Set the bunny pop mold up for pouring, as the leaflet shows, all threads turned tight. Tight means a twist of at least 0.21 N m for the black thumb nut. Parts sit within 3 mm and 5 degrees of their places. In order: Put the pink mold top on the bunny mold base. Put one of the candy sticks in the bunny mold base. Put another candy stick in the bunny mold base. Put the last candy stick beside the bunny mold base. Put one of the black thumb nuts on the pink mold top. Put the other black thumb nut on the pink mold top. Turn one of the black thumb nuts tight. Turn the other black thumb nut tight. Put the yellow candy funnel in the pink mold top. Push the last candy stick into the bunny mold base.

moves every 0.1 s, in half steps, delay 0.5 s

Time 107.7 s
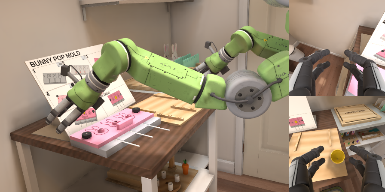C517 R554571529445564553569500572066t518459647i518541646m482541646r482459646e660549473 L440568423427567513519502598037t519526646i518474647m482474646r482526646e558550402

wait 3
R497508504 Le504486501
R493518509e490506497 Le504484499
R492528513
R490532513t500503500i500497500m500497500r500503500
R490526511500498500500t500508500i500492500m500491500r500508500
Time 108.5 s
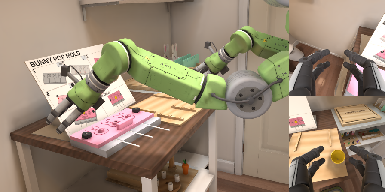C517 R553571529445564553569500572066t518459647i518541646m482541646r482459646e660549473 L440568423427567513518501598037t519526646i518474647m482474646r482526646e558550402

R495518509t500501500i500498500m500498500r500502500
R497510506t500505499i500493499m500493499r500507499
R500506502t500502500i500498500m500498500r500502500
Rt500505500i500495500m500495500r500505500
R502500500t500504501i500496501m500496501r500504501
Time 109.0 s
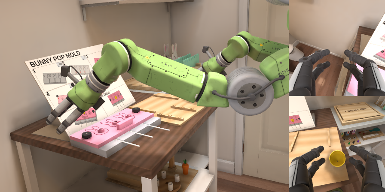C517 R551577531445564553569500572065t518459647i518541646m482540646r482459646e657551472 L440568423427567513519501598037t519526646i518474647m482474646r482526646e559548401

Rt500501500i500499500m500499500r500501500
Rt500505499i500493499m500493499r500507499
R502498500t500508498i500489498m500488498r500512498e500486500 Le502488500
R502484500t500508498i500489497e498490502
R500470498m500489498r500511498e493506505 L502500500e502496500
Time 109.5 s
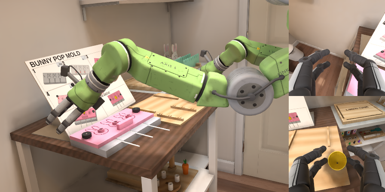C517 R550580533444564553569500573051t518466647i518534646m482533646r482466646e656552472 L440568423427567513519501598037t519526646i518474647m482474646r482526646e559548402

R495456493500498498500t500496501i500507501m500499500r500501500
R484446486498496498500i500509503
R460462464498488498500m500499500
R435482443499482496500t500498501i500503501r500502500
R420492433497478495500m500498500r500503500
